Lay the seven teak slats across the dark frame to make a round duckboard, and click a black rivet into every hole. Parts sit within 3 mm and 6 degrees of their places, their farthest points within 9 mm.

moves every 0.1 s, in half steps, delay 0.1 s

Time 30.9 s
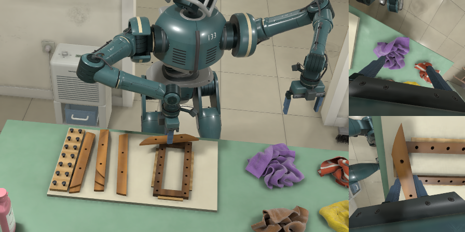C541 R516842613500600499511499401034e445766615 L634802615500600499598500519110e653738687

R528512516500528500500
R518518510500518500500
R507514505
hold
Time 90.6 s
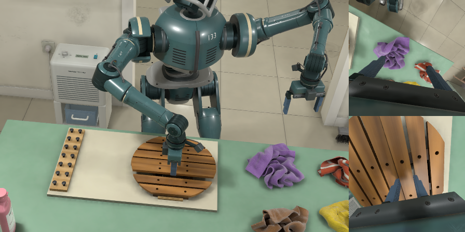C541 R519845574500600501493501400035e456770610 L634802615500600499598500519110e652737687

hold
hold
hold
R500504500498500501500
R500508500
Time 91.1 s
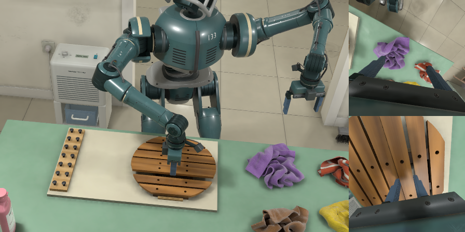C541 R519845574500600500493500400035e457770610 L634802615500600499598501519110e652737687

R500510500
R500512500
R502510499
R502506499
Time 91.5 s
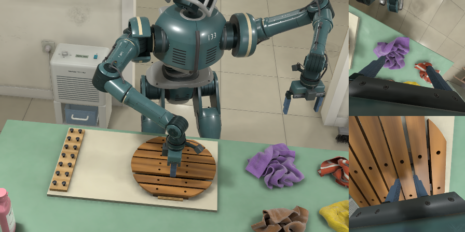C541 R518847574500600500493500400035e457771610 L634802615500600499598501519110e652737687

R500502500
R500502500500500500510
R500500500500500500507
R500500500
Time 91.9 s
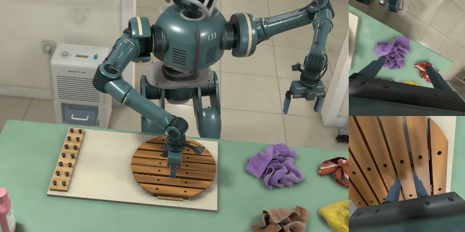C541 R519848574500600500493500400042e457771610 L634802615500600499598501519110e652737687

hold
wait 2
R484480509
R463462519500500500485
R435470536
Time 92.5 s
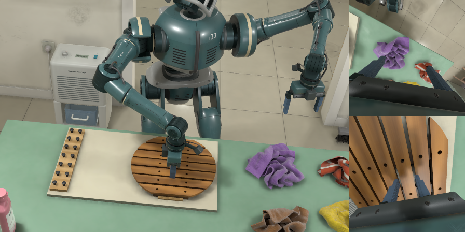C541 R516845575500600500493500400042e452769612 L634802615500600499598501519110e652737687

R414492548
R403502552
R401500553
R402502555
